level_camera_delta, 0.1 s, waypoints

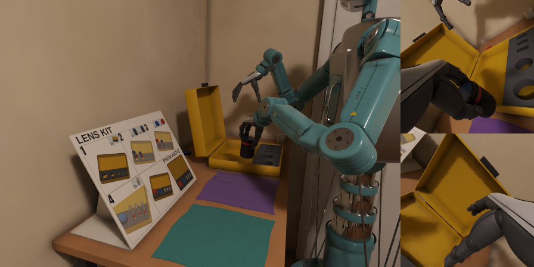R 224 127 1178, 0 100 0, -97 0 26, 96, tips 15 -12 123, 21 106 124, 4 106 125. L 192 264 930, -12 95 28, 32 30 -90, 49, tips 15 -15 124, 22 -79 125, 4 -79 125. Base. Camera 407, 0 24 97, 100 0 0

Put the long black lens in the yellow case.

R500500500t500500500 L528499510500498499486t502469492i499519497m500511498
